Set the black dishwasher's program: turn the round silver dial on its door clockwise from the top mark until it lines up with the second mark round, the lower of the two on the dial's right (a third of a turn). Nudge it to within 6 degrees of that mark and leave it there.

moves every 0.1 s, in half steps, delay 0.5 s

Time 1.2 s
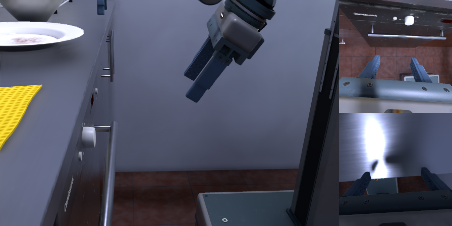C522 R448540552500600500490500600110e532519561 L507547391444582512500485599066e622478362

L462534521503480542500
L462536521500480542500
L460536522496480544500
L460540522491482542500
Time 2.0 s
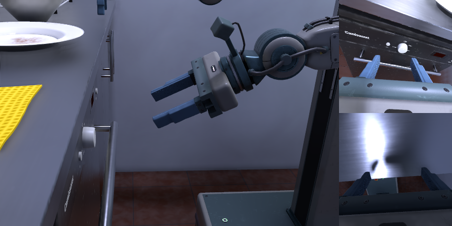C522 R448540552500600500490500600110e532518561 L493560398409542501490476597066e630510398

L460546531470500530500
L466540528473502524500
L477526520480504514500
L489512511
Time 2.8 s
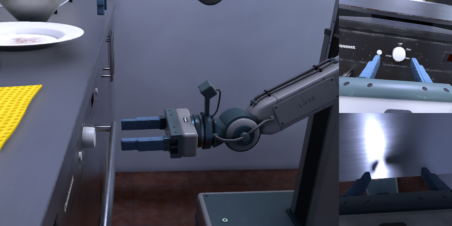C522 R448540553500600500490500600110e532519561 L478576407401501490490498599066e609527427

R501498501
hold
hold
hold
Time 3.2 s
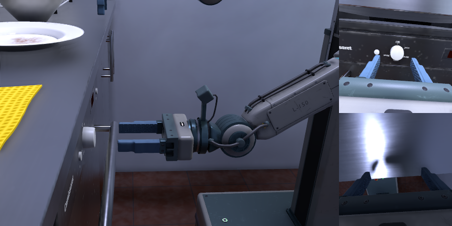C522 R448540553500600500490500600110e532519561 L478576407400500490490500600066e608528427

L504494501
hold
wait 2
L497498500
L479502501
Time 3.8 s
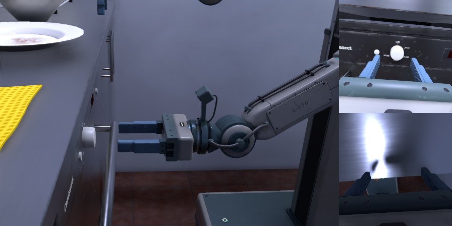C522 R448540553500600500490500600110e532519561 L478576407400500490490500600066e608528427

L456506501
L439506501
L434504498
L442500498
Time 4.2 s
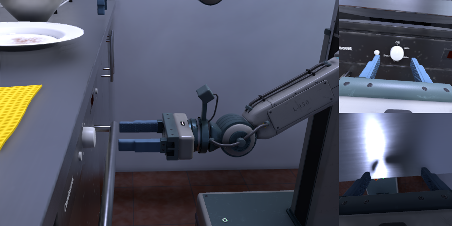C522 R448540553500600500490500600110e532519561 L478576408400500490490500600066e608528427

L456498498
L477498500
L492496500
hold
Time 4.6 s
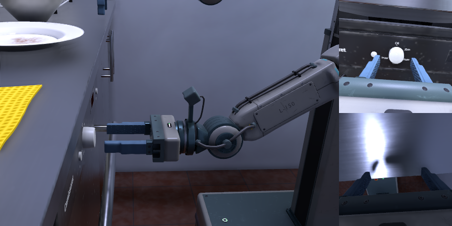C522 R448540553500600500490500600110e532519561 L469577407400499490490500600066e599529428

L500496500500500500464
hold
hold
hold
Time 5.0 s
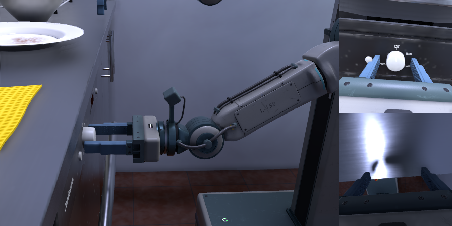C522 R448540553500600500490500600110e532519561 L463578407400500490490500600066e593529428

hold
hold
L503498500496500499500
L503498500473500496500
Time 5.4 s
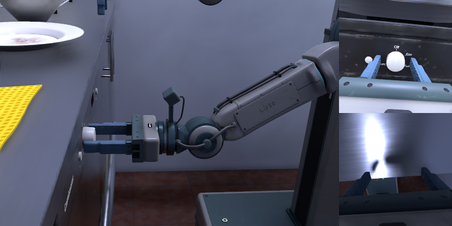C522 R448540553500600500490500600110e532519561 L463577407400500490490500600041e593529428

L503498500443500494500
L503498500412500491500
L503498500387500488500
L503498500374500487500
L503498500369500487500
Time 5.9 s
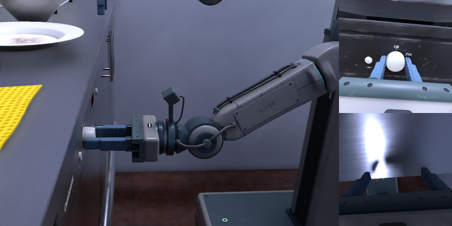C522 R448540553500600500490500600110e532519561 L463577407400500490490505599039e593529428

L503498500366500487500
L503498500366500487500
L503498500366500487500
L503498500369500487500
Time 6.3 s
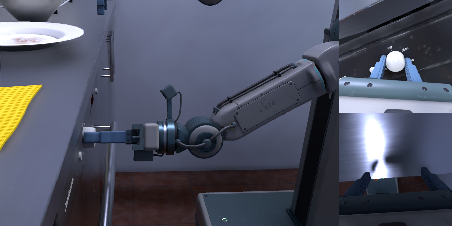C522 R448540553500600500490500600110e532519561 L463577407400500490492561578039e593529428

L503498500387500488500
L503498500410500491500
L503498500443500494500
hold
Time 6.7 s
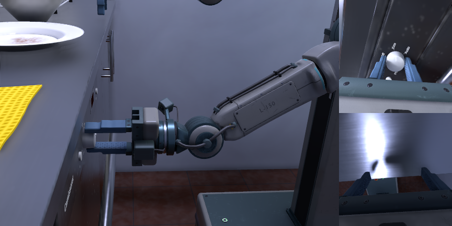C522 R448540553500600500490500600110e532519561 L463577407400500490499600510039e593529428

hold
hold
hold
L503498500500500500527
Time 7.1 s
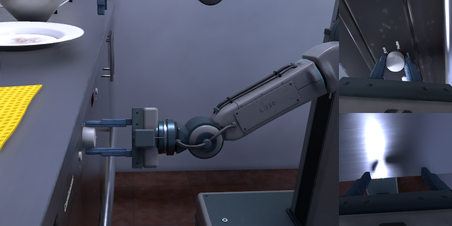C522 R448540553500600500490500600110e532519561 L463577407400500491504588453039e593529428

hold
hold
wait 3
L504496501
L524496504
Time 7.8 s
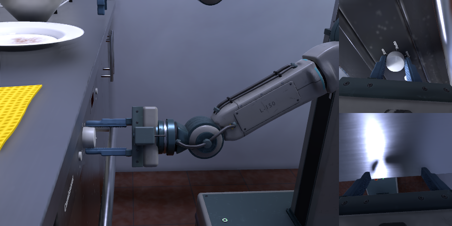C522 R448540553500600500490500600110e532519561 L463577407400500491505586450042e593529428

L551498506
L581498510
L598496510
L598496510
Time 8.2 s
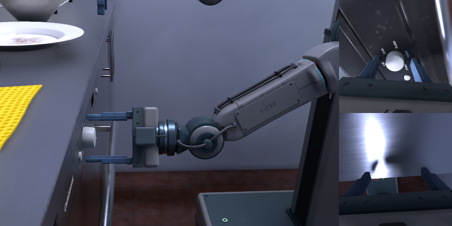C522 R448540553500600500490500600110e532519561 L463577407400500491505587450066e593529428

L582496509
L551498506
L524498504
L507498501
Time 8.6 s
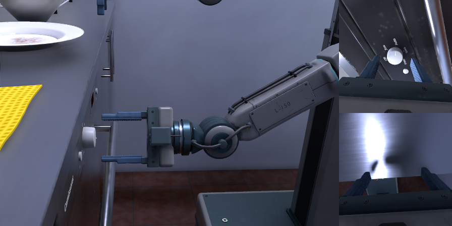C522 R448540553500600500490500600110e532519561 L475578408400500491505587450066e604528428

hold
hold
hold
hold
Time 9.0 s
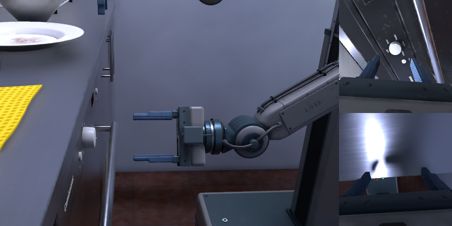C522 R448540553500600500490500600110e532519561 L485577409400500491505586450066e614527428

hold
hold
hold
hold
hold
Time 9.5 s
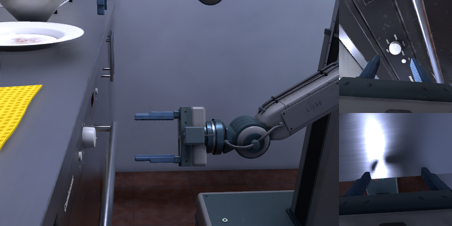C522 R448540553500600500490500600110e532519561 L486577409400500491505587450066e614527428

hold
hold
hold
hold
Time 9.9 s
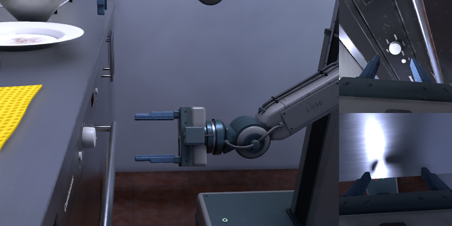C522 R448540553500600500490500600110e532519561 L485578409400500491505587450066e614527428

hold
hold
hold
hold
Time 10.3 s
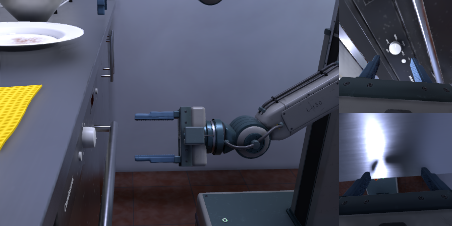C522 R448540553500600500490500600110e532519561 L486577409400500491505587450066e614527428

done
